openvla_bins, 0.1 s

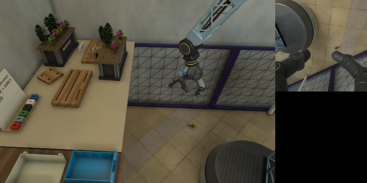R 299 -3 997, 21 77 61, -68 -33 65, 44, tips 0 -35 176, 30 125 157, 0 33 178, -30 125 157. Base. Camera 1521, 0 -71 -70

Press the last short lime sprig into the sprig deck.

132 132 141 120 130 133 74 128 128 128 128 128 128 128 128 128 128 128 128 128 128 128
